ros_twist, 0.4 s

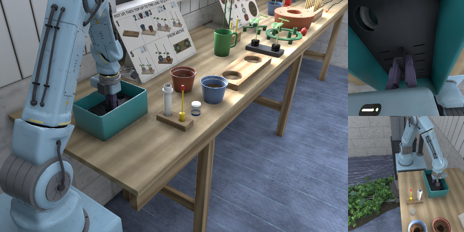R 450 181 65, -1 0 -100, 0 -100 0, 11. Base. Camera -174 -524 626, 68 49 -55, 59 -81 1

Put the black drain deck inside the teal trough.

twist: {linear: {x: 0.000, y: 0.000, z: -0.001}, angular: {x: 0.00, y: 0.00, z: 0.00}}
gripper: {position: 0.039}
cmd_vel: {linear: {x: 0.000, y: 0.000}, angular: {z: 0.000}}
